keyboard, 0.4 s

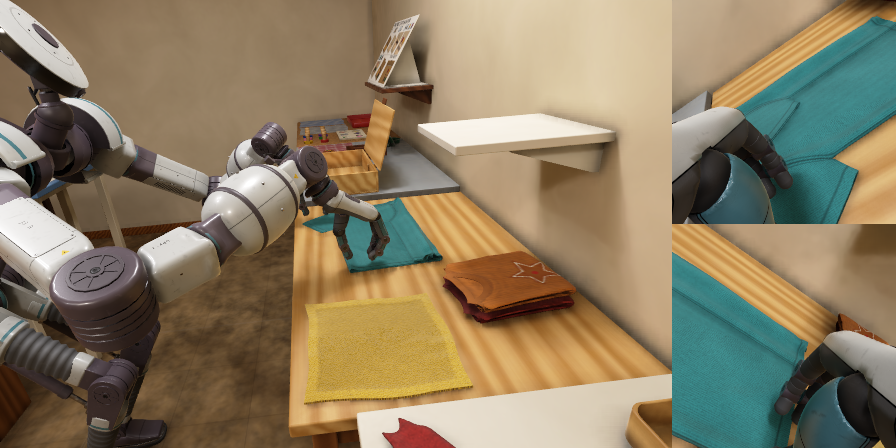R 25 448 857, 0 100 0, 100 0 8, 35, tips 21 31 153, 30 86 155, 6 86 154. L -96 445 1153, 0 100 -1, -100 0 -8, 41, tips 21 -27 154, 30 -88 155, 6 -89 154. Base. Camera 493, -3 40 92, 100 7 0

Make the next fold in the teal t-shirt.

R> a1 f8 s1 L> a4 f11 s1
